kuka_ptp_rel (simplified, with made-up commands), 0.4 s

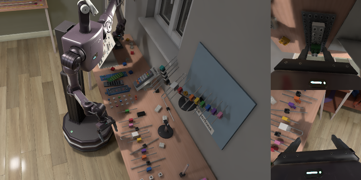R joints -7 -5 36 120 -40 -80 28, 436 -399 109, 45 -19 -88, -39 -92 0, 110. L joints 20 114 -104 95 -23 -3 -145, -30 700 64, -31 30 -90, -71 -71 0, 50. Torso joints 747. Base. Camera 797 -1141 1448, -20 66 -73, 92 37 9

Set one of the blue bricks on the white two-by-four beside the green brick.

R: PTP_REL {A1 0.09, A2 -0.12, A3 0.19, A4 -0.03, A5 -0.10, A6 0.00, A7 -0.12}
L: PTP_REL {A1 1.42, A2 2.03, A3 -0.01, A4 1.17, A5 -1.34, A6 0.24, A7 -1.14}
L: GRIP(42.3)
SET_base({forward 0.2, left -0.3, turn_left -0.04})
